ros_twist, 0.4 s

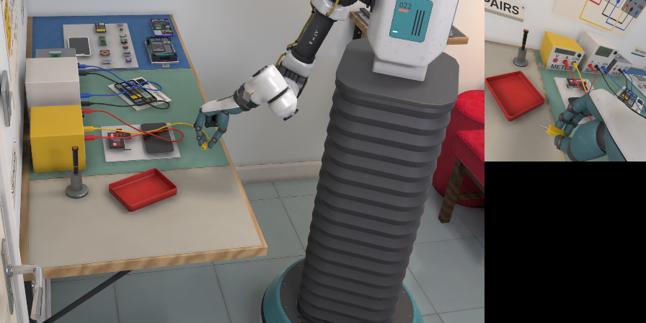R 331 -430 108, 23 -13 -96, -12 -99 11, 5, tips 15 36 124, 24 57 126, 6 56 125, -10 42 56, -22 42 51. Base. Camera 1713 -14 1020, -81 -19 -56, -28 96 8

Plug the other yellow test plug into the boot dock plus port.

twist: {linear: {x: -0.004, y: -0.001, z: 0.002}, angular: {x: -0.01, y: 0.01, z: -0.03}}
gripper: {position: 0.000}
thumb: {thumb_x: 0.000, thumb_y: 0.000, thumb_z: 0.000}
index: {index_x: 0.000, index_y: 0.000, index_z: 0.000}
middle: {middle_x: 0.000, middle_y: 0.000, middle_z: 0.000}
ring: {ring_x: 0.000, ring_y: 0.000, ring_z: 0.000}
little: {little_x: 0.000, little_y: 0.000, little_z: 0.000}
cmd_vel: {linear: {x: 0.000, y: 0.000}, angular: {z: 0.000}}
